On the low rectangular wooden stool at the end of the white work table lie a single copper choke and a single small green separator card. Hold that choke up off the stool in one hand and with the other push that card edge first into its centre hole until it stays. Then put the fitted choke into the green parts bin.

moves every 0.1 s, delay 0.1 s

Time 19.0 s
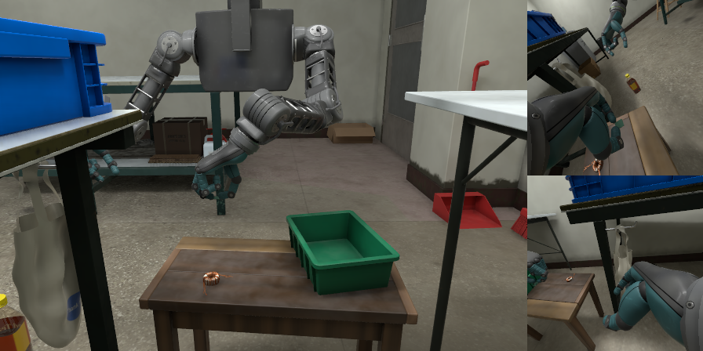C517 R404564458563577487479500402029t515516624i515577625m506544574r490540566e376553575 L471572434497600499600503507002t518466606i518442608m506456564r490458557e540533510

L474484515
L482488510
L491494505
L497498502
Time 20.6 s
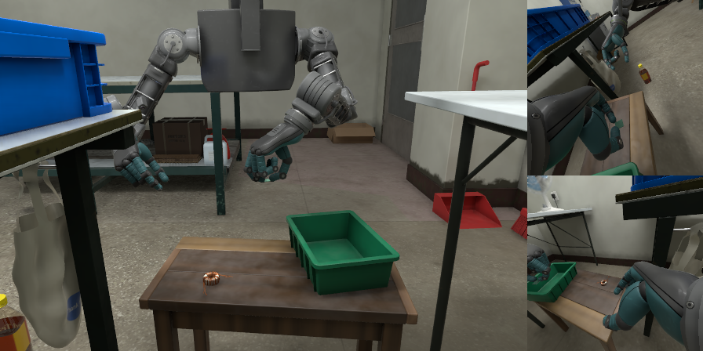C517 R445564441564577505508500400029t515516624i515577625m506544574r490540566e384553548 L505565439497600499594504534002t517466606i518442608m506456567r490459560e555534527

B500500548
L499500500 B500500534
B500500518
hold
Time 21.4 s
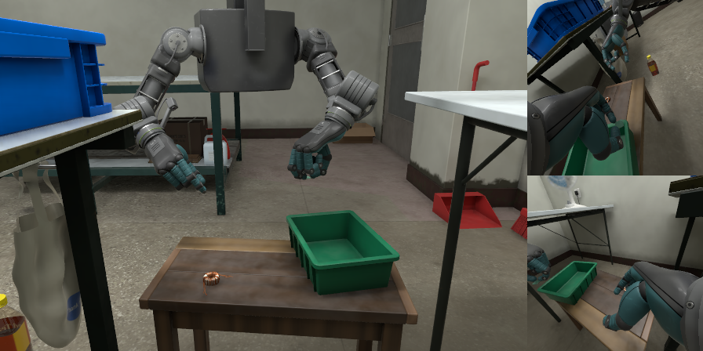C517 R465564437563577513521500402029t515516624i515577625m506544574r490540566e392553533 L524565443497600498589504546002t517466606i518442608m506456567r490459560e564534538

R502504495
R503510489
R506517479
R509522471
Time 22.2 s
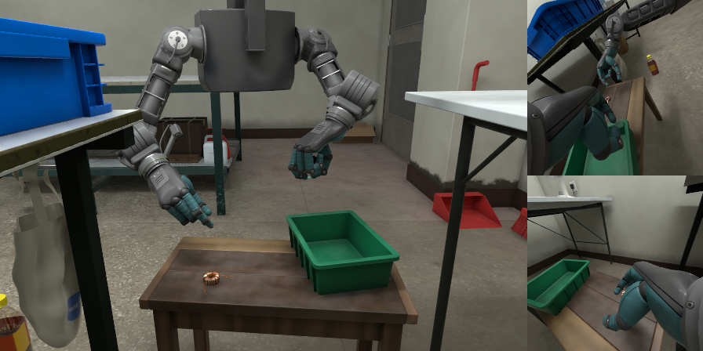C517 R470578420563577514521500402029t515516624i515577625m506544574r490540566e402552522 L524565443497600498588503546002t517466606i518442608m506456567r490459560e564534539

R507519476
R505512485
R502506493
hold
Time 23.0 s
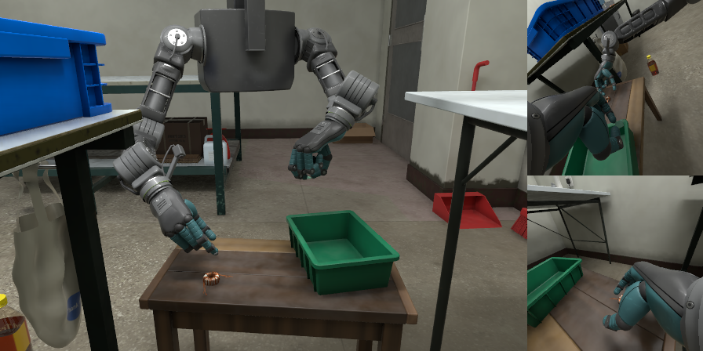C517 R473586411563577513521500402029t515516624i515577625m506544574r490540566e410550514 L524565443497600498588503546002t517466606i518442608m506456567r490459560e564534539

R503512484500506500500
R502515482500507500500
R501515483500505500500
R499514486499503500500
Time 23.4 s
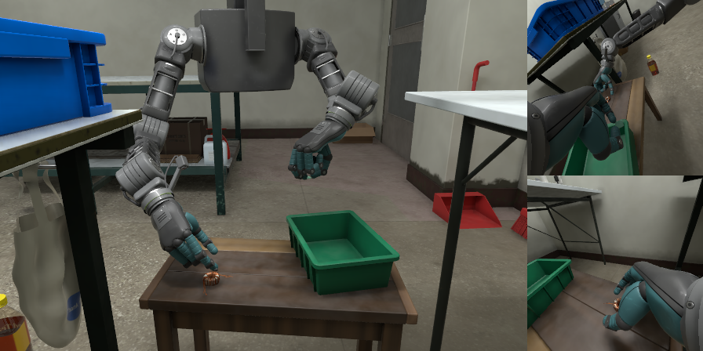C517 R474591404564576509513500401029t515516624i515577625m506544574r490540566e415549511 L524565443497600498588503546002t517466606i518442608m506456567r490459560e564534539

R499513491
R498511495
R499508498
R500505499
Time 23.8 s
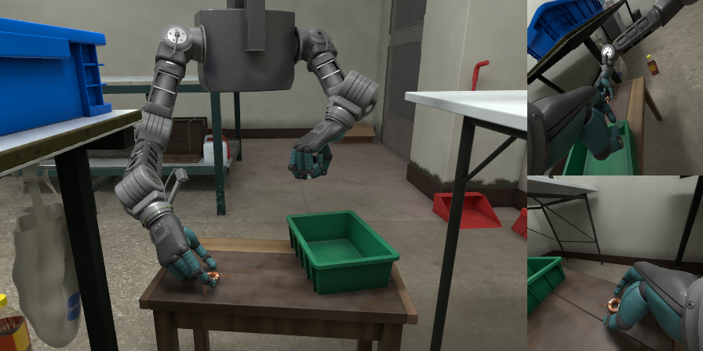C517 R473597400564576507511500401029t515516624i515577625m506544574r490540566e419547508 L524565443497600498588503546002t517466606i518442608m506456567r490459560e564534539

R500503500
hold
hold
R500500499t500506500i500496500
hold
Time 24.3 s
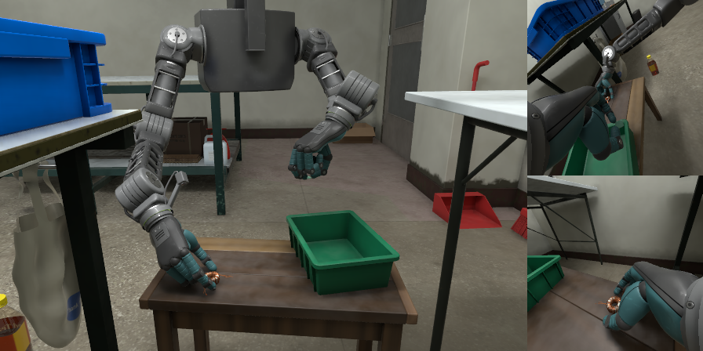C517 R473598400564576507511500401029t515516624i515577625m506544574r490540566e419547507 L524565443497600498588503546002t517466606i518442608m506456567r490459560e564534539

R500500498t500506500i500496500
R499501498t500505500i500496500
R499501499t500504500i500496500
Rt500504500i500496500
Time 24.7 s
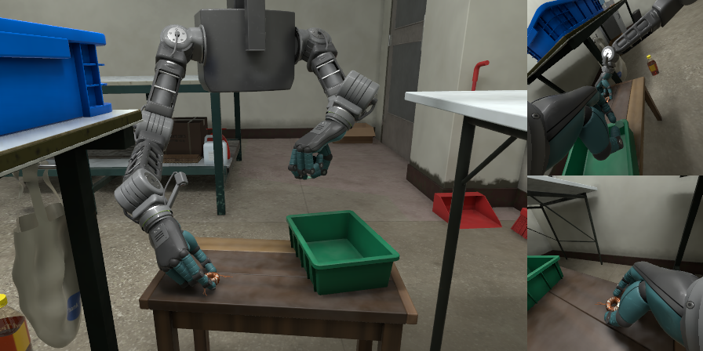C517 R473598399564576507511500401019t516523625i515572625m506544574r490540566e420546506 L524565443497600498588503546002t517466606i518442608m506456567r490459560e564534539

Rt500505500i500496500
Rt499505500i499496500
Rt499506499i500495499
R500501500t501518494i503482495m500500497r500500498
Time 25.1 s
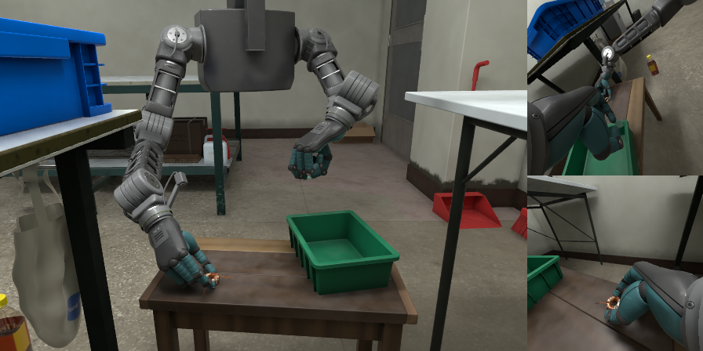C517 R473598399564576507511500401016t516526625i515569626m506543574r490540566e420546506 L524565443497600498588503546002t517466606i518442608m506456567r490459560e564534539

Rt502529489i505472490r500500497
Rt501524491i503476492m500500497
R500498500t500517495i501482495m500500497r500500497
R500496500t500513497i501484496m500500497r500500497
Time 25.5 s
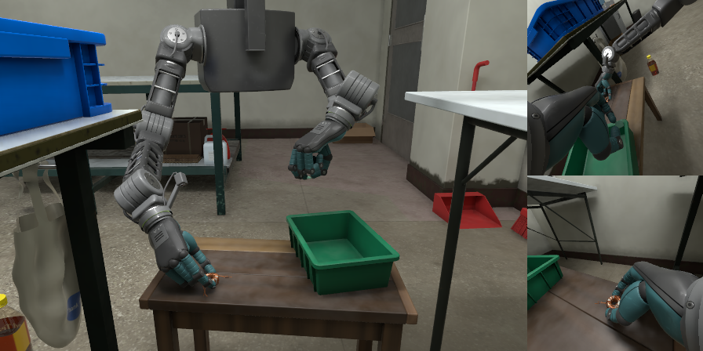C517 R473598400564576507511500401012t516528624i515568625m506544571r490540563e420546506 L524565443497600498588503546002t517466606i518442608m506456567r490459560e564534539

R500491501t501514496m500500497
R500487503m500500497r500501497
R500481506
R500478507i502485496m500500497r500501497
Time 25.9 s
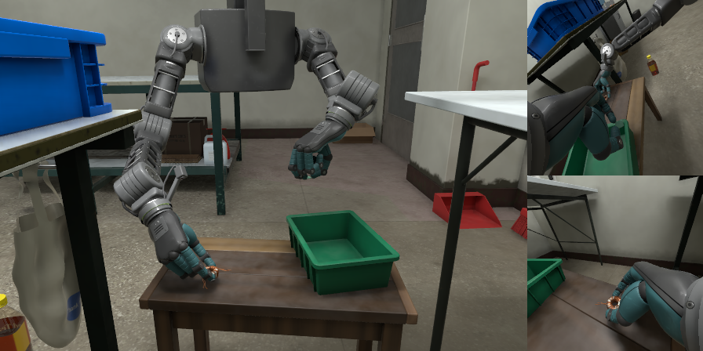C517 R473594400564577507511500401013t515528624i515568625m506544567r490541559e418547507 L524565443497600498588503546002t517466606i518442608m506456567r490459560e564534539

R500481506
R500487505t502515496m500500497r500501498
R500493503m500501498
Rr500501499
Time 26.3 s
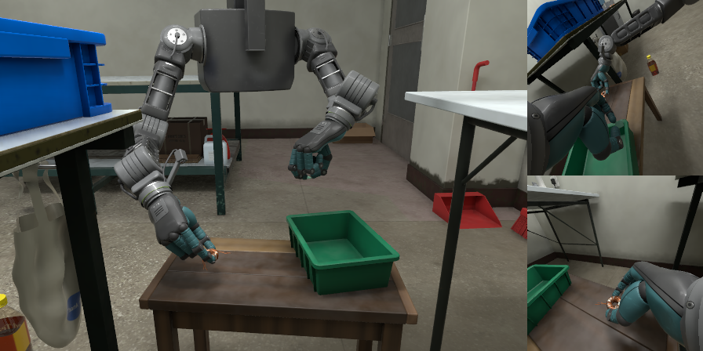C517 R473586403564577507511500401013t515528624i516568625m506544564r490542557e415548510 L524565443497600498588503546002t517466606i518442608m506456567r490459560e564534539

Rm500501499r500501499
R500500499
R501499500501500500500
R503496502502501498500 L502499500499498500500
R507493505503501496500 L505497500498496499500
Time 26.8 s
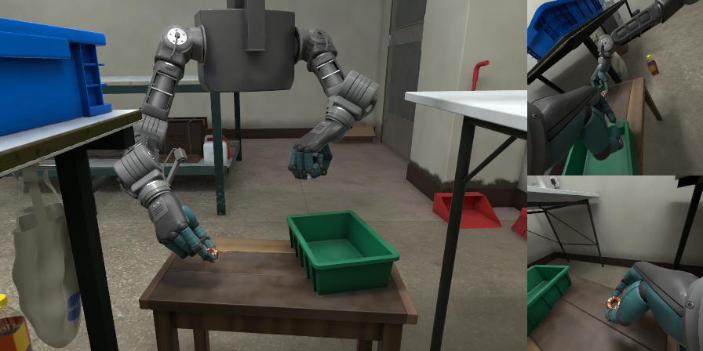C517 R473586403564576507511500401014t515528624i516568625m506545562r490543556e414548510 L524565443497600498588503546002t517466606i518442608m506456567r490459560e564534539

R513488509506502492500 L509495500496493499500e512505507
R519482513509503489500 L512493499495491498500e520503509
R523478515511504487500 L514491499494490498500e523502510
R524477515511504487500 L514491498493489498500e523501511
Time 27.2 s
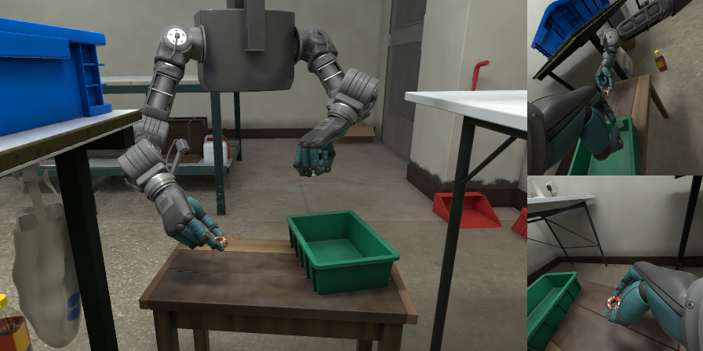C517 R478581407572568511508508401014t515528624i516568625m506545562r490543556e415550512 L528563443499600493584504554002t517466606i518442608m506456567r490459560e569536542

R523477515511504487500 L513492499494489498500e522500511
R522477516511504486500 L513492499494489498500e517501510
R522478516511504486500 L513492498494489498500
R523479516511503487500 L513492499494489498500
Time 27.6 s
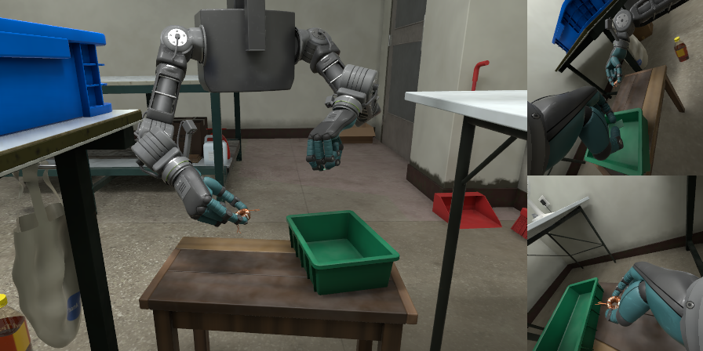C517 R489570414585550516505523403014t515528624i516568625m506545562r490543556e418553515 L534559442505599484574508567002t517466606i518442608m506456567r490459560e578536546

R523480515511503487500 L513492499493489498500
R522483514511504486500 L514491498493489498500
R521489511510504486500e507505508 L514492498494489498500
R520494509510504487500e502503505 L513492499494489498500
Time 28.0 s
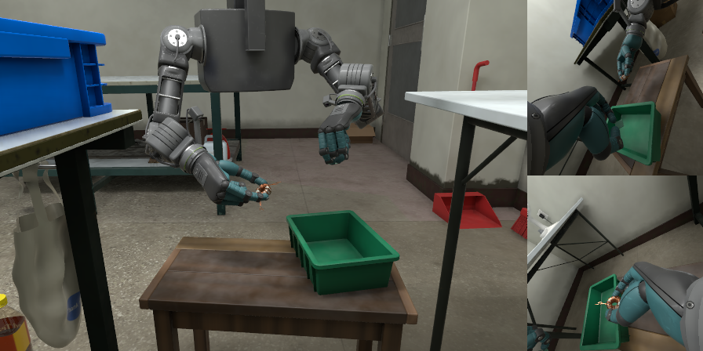C517 R499561420594529518506538408014t515528624i516568625m506545562r490543556e423556519 L540556441511596475562513577002t517466606i518442608m506456567r490459560e581538550

R518498507511504487500e505504506 L513492498493489498500
R518500507511503486500e506504507 L513492498493489497500
R519501508511503486500e503503506 L513492498494489497500
R519500507511504487500e501503505 L513492498494489498500
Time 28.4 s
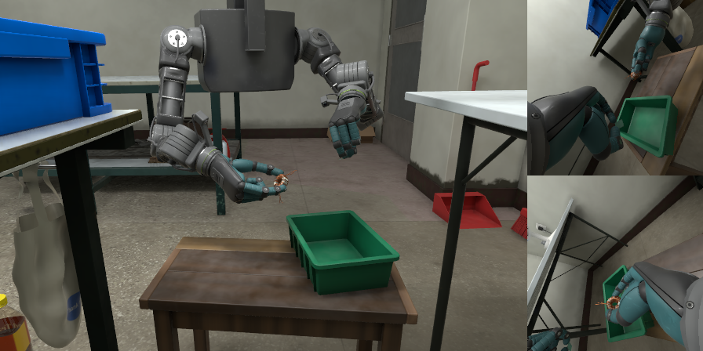C517 R507558424599507516510551414014t515528624i516568625m506545562r490543556e425557522 L546552440519593469549519585002t517466606i518442608m506456567r490459560e582540553

R518500507511504487500e501503505 L513492498494489498500
R518500507511504486500e502503506 L513492498494489498500
R518501508511504486500t503515496e503503506 L513492498494489498500
R519500508511504487500e503503505 L513492498493489497500
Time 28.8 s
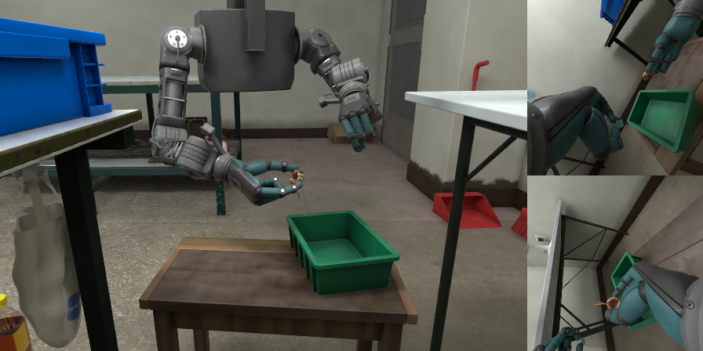C517 R515557427598485509516562423014t515528624i516568625m506545562r490543556e426558524 L552548439527589464535525590002t517466606i518442608m506456567r490459560e582542555

R520499508510504487500e504502505 L513492498493489497500
R520499508510504487500e506502505 L513492498494489498500
R519500508511504486500e507503505 L513492498494489498500
R519500507511503486500e507503505 L513493498494489498500
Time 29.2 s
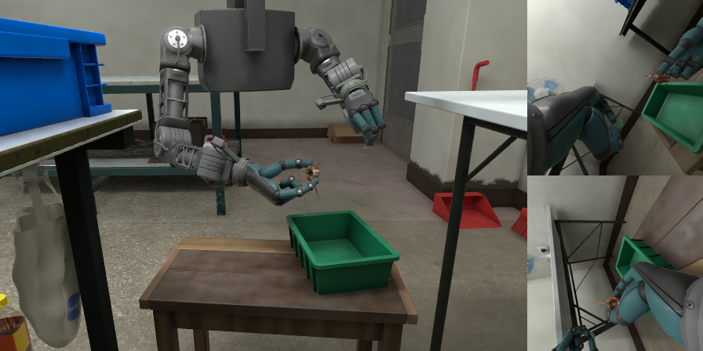C517 R524556430594465499525569432014t517528624i516568625m506545562r490543556e428559526 L558544438536585461521533592002t517466606i518442608m506456567r490459560e580544556

R520500508511503487500e509502505 L513493498493489498500
R520499508511504487500e510502506 L512492497494489497500
R520499508511504487500e512502507 L508495497495490497500e496499496
R520499508511504487500e514502507 L502498496495492498500e497498495
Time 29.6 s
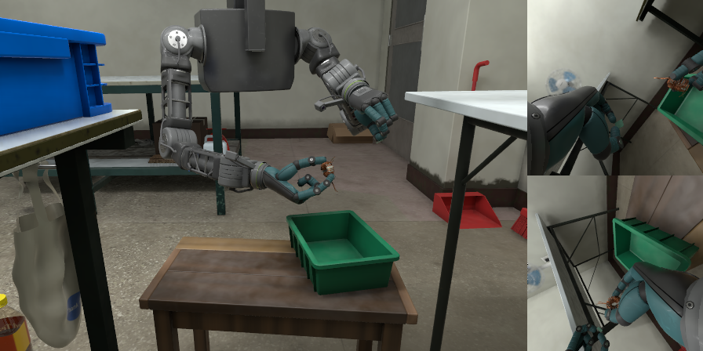C517 R532556433585448487536574443014t517528624i516568625m506545562r490543556e432560528 L564541437545580460507541591002t517466606i518442608m506456567r490459560e578545556

R520498508510504487500e516502508 L492503494497495499500e493498494
R518498507509503488500 L482508492e493496491
R513499505507502491500 L476511491e495494489
R508500504505502494500 L477510492e492496490
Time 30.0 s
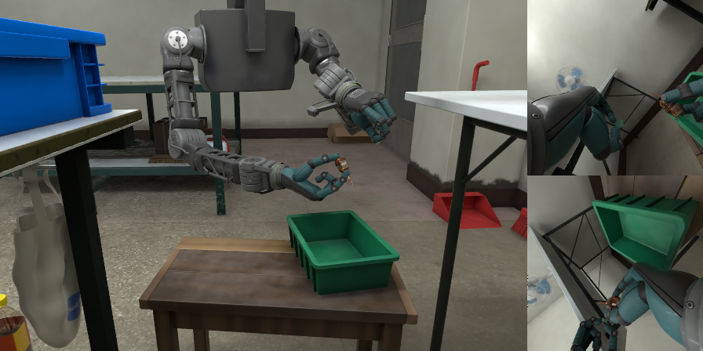C517 R539555435573436474547574452014t517528624i516568625m506545562r490543556e439561532 L561542435550577460501545589002t517466606i518442608m506456567r490459560e575544553

R504500502503501497500 L482508494e490499493
Rt500514496 L487506496e492499496
L494503498
hold
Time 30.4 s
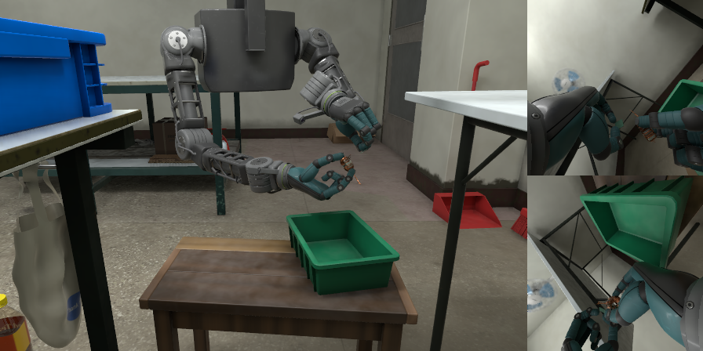C517 R541555436568434469551574455014t517528624i516568625m506545562r490543556e442562535 L553545432550577460501545589002t517466606i518442608m506456567r490459560e572543550

hold
L501502502
L500504505
L501507509
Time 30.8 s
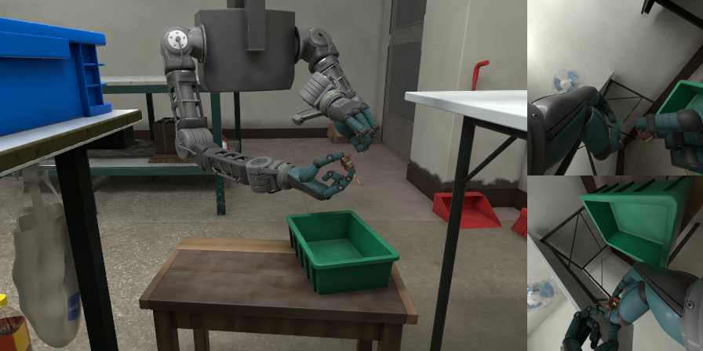C517 R542555436568434469551574455014t516528624i516568625m506545562r490543556e442561535 L553546432550577460501545589002t517466606i518442608m506456567r490459560e572543550

L502509512
L501509512501500499500
L499508510
L497506505
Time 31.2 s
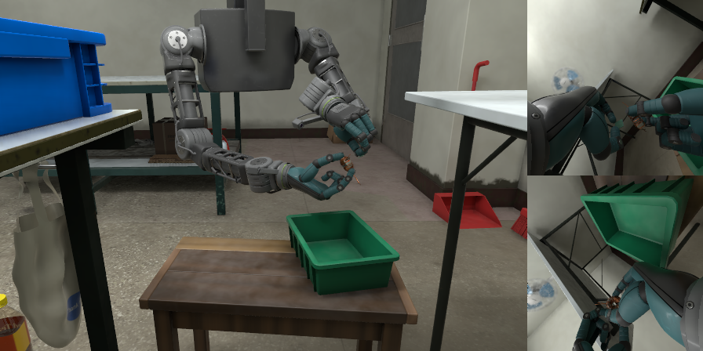C517 R542555436568434469551574455014t516528624i516568625m506545562r490543556e442561535 L553549436550577461501545589002t517466606i518442608m506456567r490459560e573546554

L496505500500501500500
L495503498
L497502499500500500500
hold
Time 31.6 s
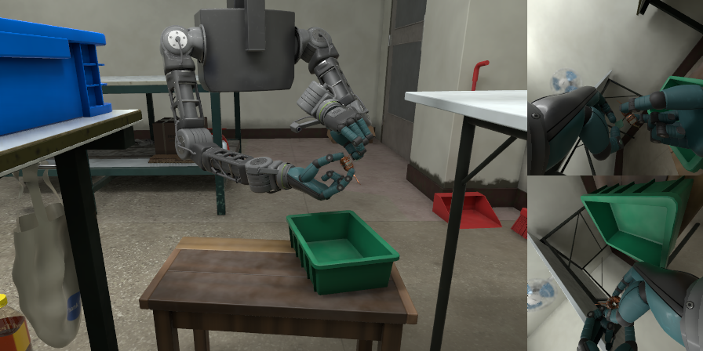C517 R541555436569434469551574455014t516528624i516568625m506545562r490543556e442561535 L552551437550577460502545589002t517466606i518442608m506456567r490459560e573547555

L499500500
hold
hold
L499499500502499501500
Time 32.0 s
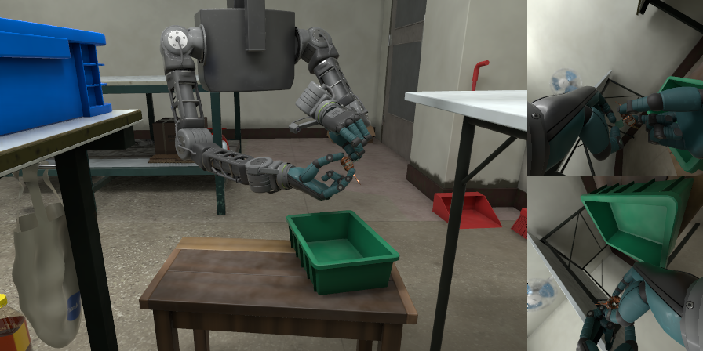C517 R542555436568434469551574455014t516528624i516568625m506545562r490543556e442561535 L551552437550577461502545589002t517466606i518442608m506456567r490459560e573547555

L498499501504498501500
L497499502504500501500
L497500502502501500500
L498500501501501499500
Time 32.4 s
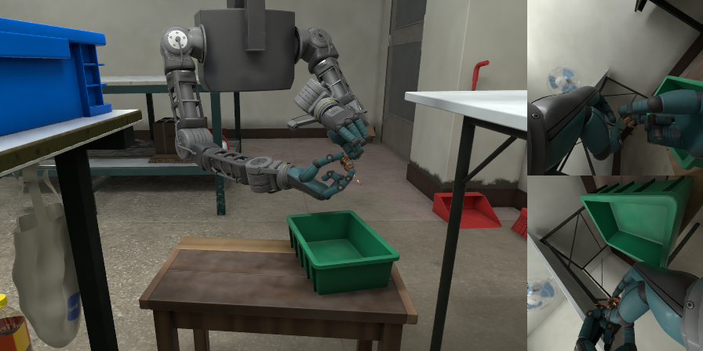C517 R541555436568434469551574455014t516528624i516568625m506545562r490543556e442561535 L550551438550579464501541591002t517466606i518442608m506456567r490459560e572546554

L498501500501502499500
L498501499
L498501498
L499500498499500500500
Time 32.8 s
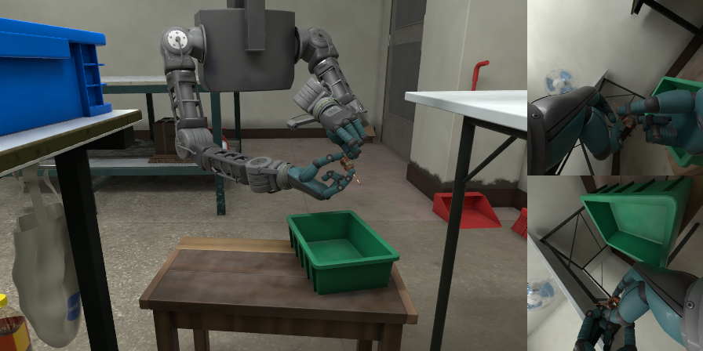C517 R542555436568434469551574455014t516528624i516568625m506545562r490543556e442561535 L550552438550579464503540592002t517466606i518442608m506456567r490459560e572546554

L500500498498501499500
L501500498497501499500
L501500499497501499500
L499499500496501499500t500498499i501504498m500501501r500500501
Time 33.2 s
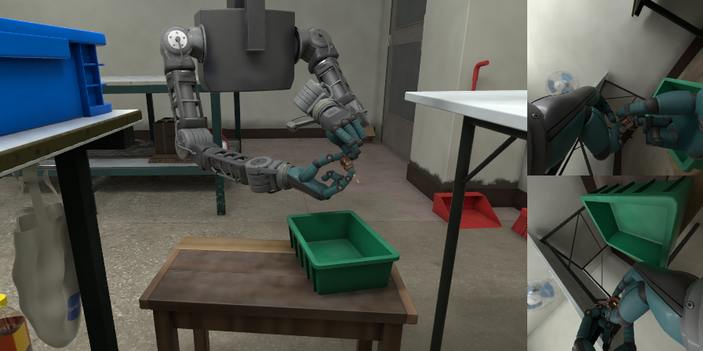C517 R541555436568434469551574455014t516528624i516568625m506545562r490543556e442561535 L549552437550578462504542591002t517466606i518442608m506456567r490459560e572546554

L498499501495501499500
L498500501494500500500
L499501501495499501500
L500501500496498501500
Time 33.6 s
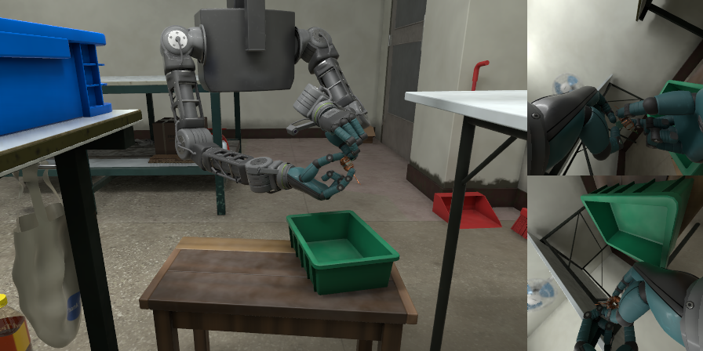C517 R541555436568434469551574455014t516528624i516568625m506545562r490543556e442561535 L549551437551574456505548587002t517466606i519442608m506457568r490459560e572547556

L500501499498498501500
L500500499502497502500
L500500499506497502500
L500499499507497502500
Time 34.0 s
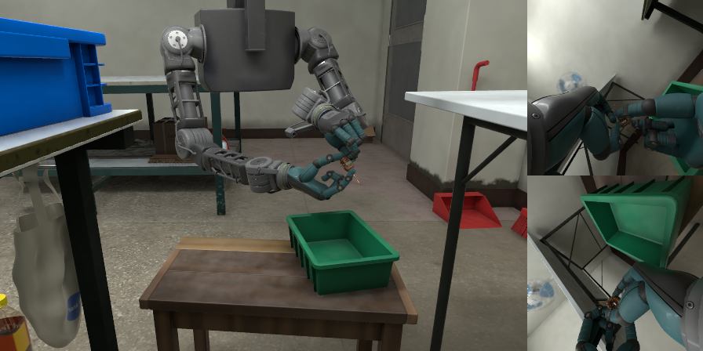C517 R541555436568434469551574455014t516528624i516568625m506545562r490543556e442562535 L549552437550574456501550586002t517466606i519443608m506457568r490459560e571548556

L500499499507496502500
L500499500507496503500
L500500500507497503500
L499500500506497502500e497494491
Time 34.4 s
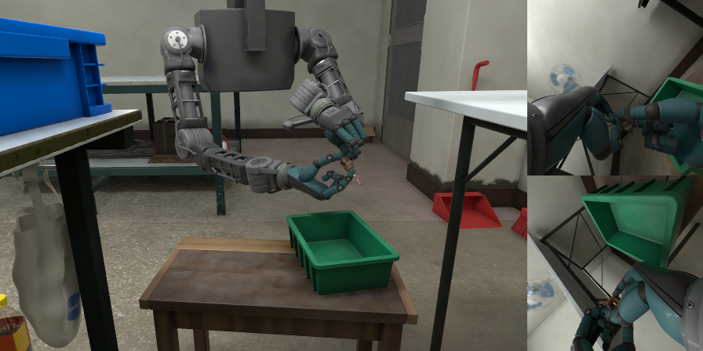C517 R541555436568434469551574455014t516528624i516568625m506545562r490543556e442561535 L549552437550580467495541591001t517467607i519443607m506457568r490459560e568546552

L499500500505497502500
L500500500500498501500
L500501501495499500500
Rt502514497i502484495 L499502502492500499500
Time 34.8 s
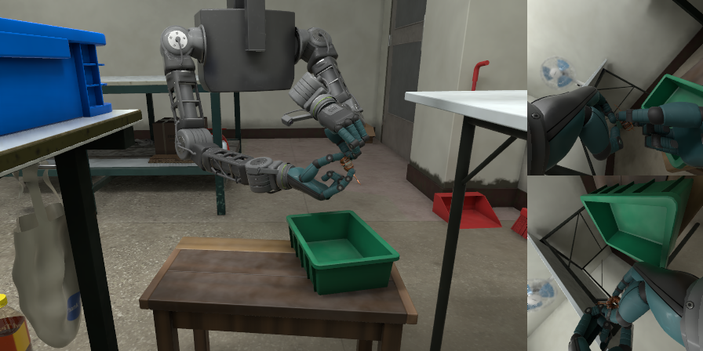C517 R541555436568434469551574455014t516528624i516568625m506545562r490543556e442562535 L549552437549583473491536593001t517466607i519444607m506457568r490459560e567545550

L499502502491500499500t500497498i500502500
hold
L500500500
L500499499499500500500t501499500i500502499
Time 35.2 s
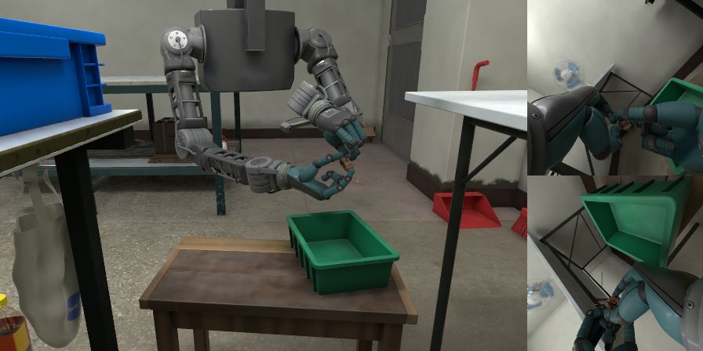C517 R541555437569434469551574455014t517527625i516567625m506545562r490543556e442562535 L549552438550579465491545589000t517464605i519445607m506457568r490459560e568547553

Lt500497501i500504500m500500506r500501506
Lt500497502
Lt500505501i499491501m500500502
Li498488500m500499502r500500501
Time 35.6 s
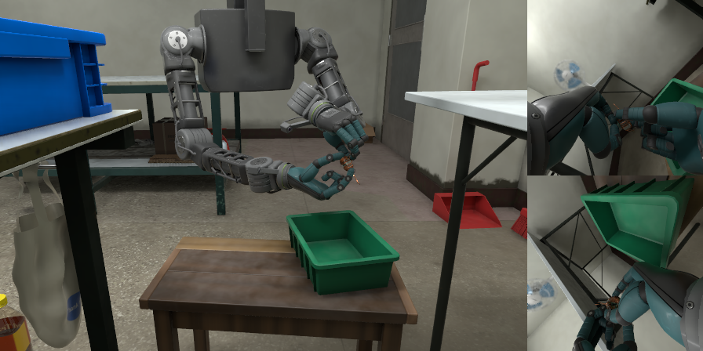C517 R542555436569434469551574455014t517527625i516567625m506545562r490543556e442562535 L549552438549579464491546588000t517462606i519448608m506457572r490460565e568547553

hold
Li500497500
Li500501500
hold
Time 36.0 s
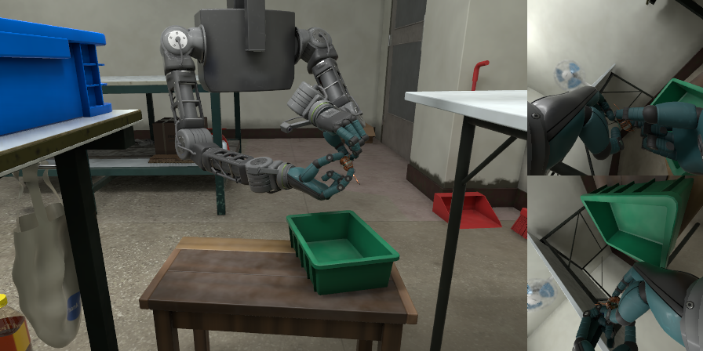C517 R542555436568434469551574455014t517527625i516567625m506545562r490543556e442562535 L549552438550579464491546588006t517468606i518437608m506456574r490460566e568547553

hold
L501499501499498501500
L503499502497496501500
L503499502498496501500
Rt500515496i501486496 L502500503
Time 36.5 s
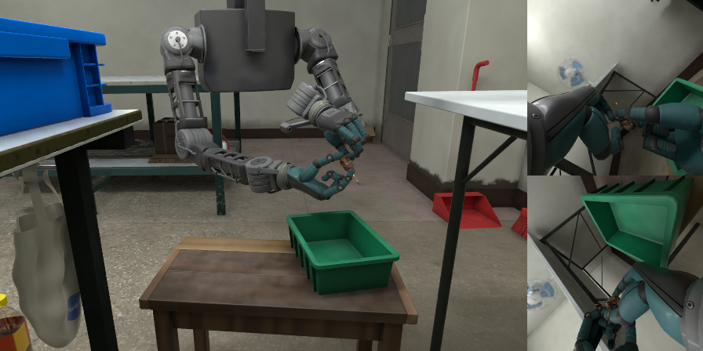C517 R542555436568434469551574455014t517527625i516567625m506545562r490543556e442562535 L549552438550579464487548587006t517468606i518438608m506456574r490460566e567548553

hold
hold
hold
Rt501517495i503484495 Lt500495500i501505500
hold
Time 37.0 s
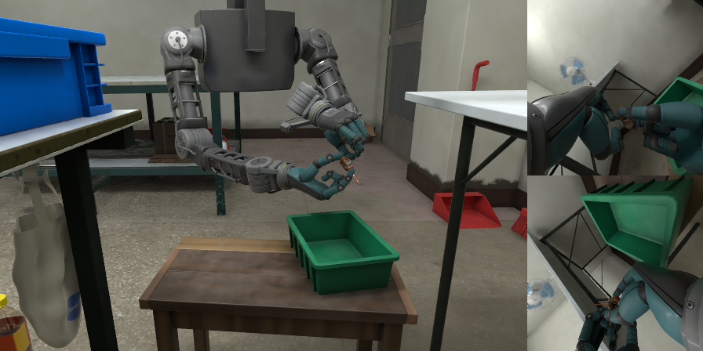C517 R542555436568434469551574455014t516527625i515567625m506545562r490543556e442562535 L550552439550579465486548587006t517468606i518438608m506456574r490460566e567548554

Rt501518495i503483495 Li500505500
Li500505500
Li500505500
Lt500499500i501505500
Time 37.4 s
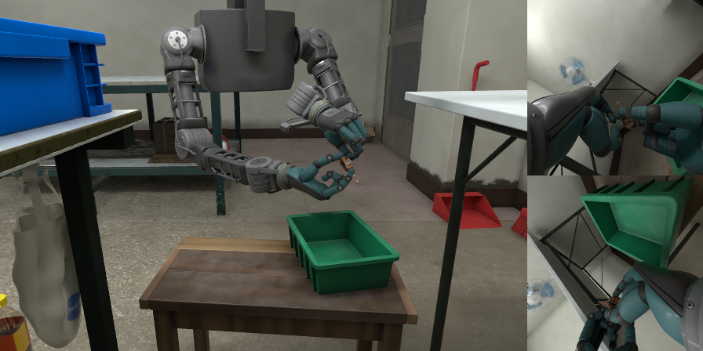C517 R541555436568434469551574455014t516527625i516567625m506545562r490543556e442562535 L550552439550579465486548587000t517463606i518444608m506456574r490460566e567548554

Lt500500499i500502499
Lt501492496i502508495m500500498r500500498
Lt502485491i503514490m500500497r500500497
Lt503481488i504517487m500500497r500500497
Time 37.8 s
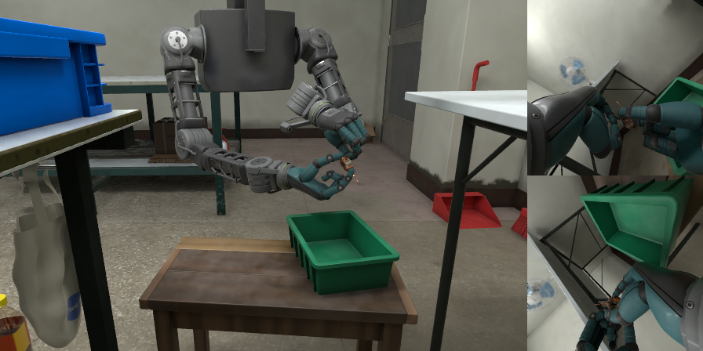C517 R541555436568434469551574455014t516527625i516567625m506545562r490543556e442562535 L550552439550579465486548587000t518461605i520449607m506456574r490460566e567548554

Lt502485491i502513491m500500497r500500497
Lt502490494i502509494m500500497r500500497
L501501499t501495497i501505497m500500497r500500497
L501502499t501500500i501501500m500500497r500500497
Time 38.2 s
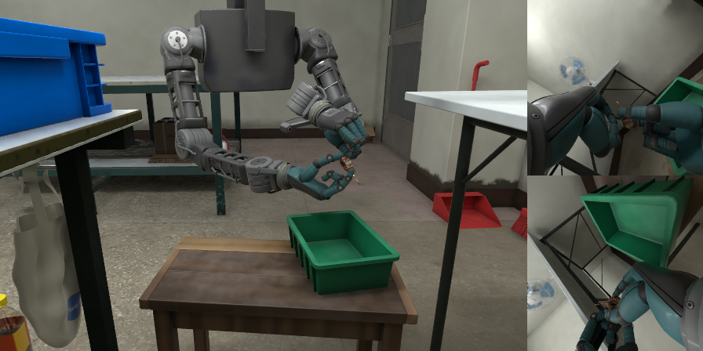C517 R541555436568434469551574455014t516527625i516567625m506545562r490543556e442562535 L550552439550579465486548587000t517460605i520450606m507456569r490460561e567548554

L502502499t500501500i500499500m500500497r500499497
L502503499t500501500m500500497
L501503499m500500499r500499500
L499503499t501496498i501504498m500500501r500500502
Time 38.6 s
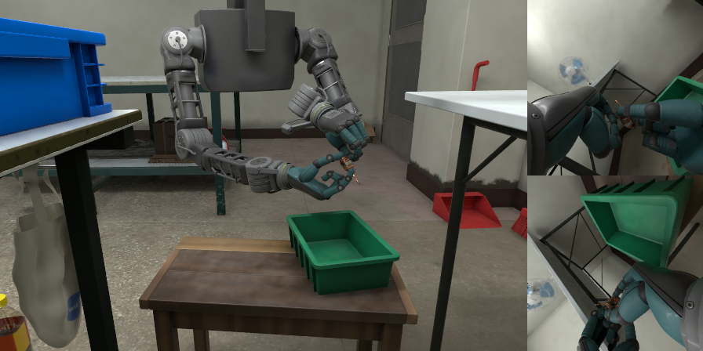C517 R542555436568434469551574455014t516527625i516567625m506545562r490543556e442562535 L550553438550579465486548587000t517462606i520449607m507456565r490459558e567548554

L497502498t502488493i503511493
L497502498t503481487i504517487m500499500r500499500
L497502498t503485491i503513491m500500497r500499497
L496502499t502490494i503509494m500500497
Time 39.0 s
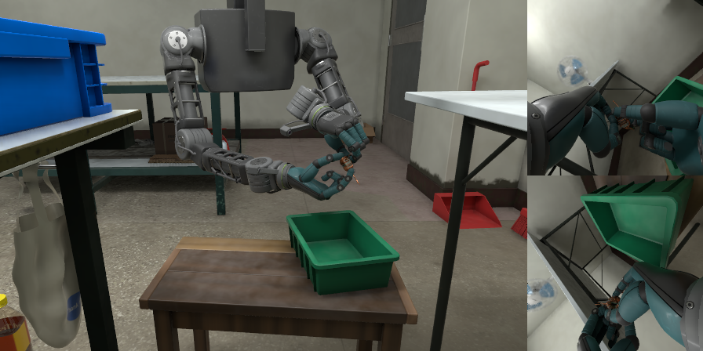C517 R541555436568434469551574455014t516527625i516567625m506545562r490543556e442562535 L550554438550579465486548587000t517460605i520450606m507456566r490458559e566548553

Rt500519494i502481494 L496502499t502488492i503511492m500500497
Rt501523492i503477492 L495502499t503485490i504513490m500499498r500499498
Rt501527490i504474490 L494502498t503483489i504515489
Rt501530488i505471488 L494502498t503481487i504517487
